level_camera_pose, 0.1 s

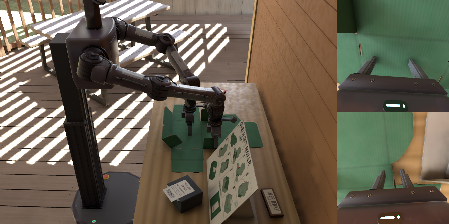R 219 1104 1336, 7 100 0, -3 0 -100, 40. L 95 1135 1503, 1 100 0, -5 0 -100, 90. Base. Camera 1950, -1 56 83, 100 2 0
R555776584507600500497500400040 L524784626501600500495500400090 B500500500

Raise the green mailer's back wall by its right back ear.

R555777584507600500497500400040 L523787626500600500496500400090
